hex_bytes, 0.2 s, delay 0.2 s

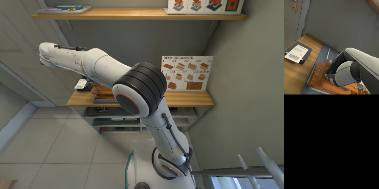R -351 452 504, 0 100 0, 17 0 99, 0, tips 22 58 177, 34 74 178, 9 79 178, -14 57 93, -30 55 84. Base. Camera 655, 0 77 64, 100 0 0

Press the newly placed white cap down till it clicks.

7F57FE84C800800800FFF7F67AB81380982080A80081380780180C7ED7F380E7F2800800800
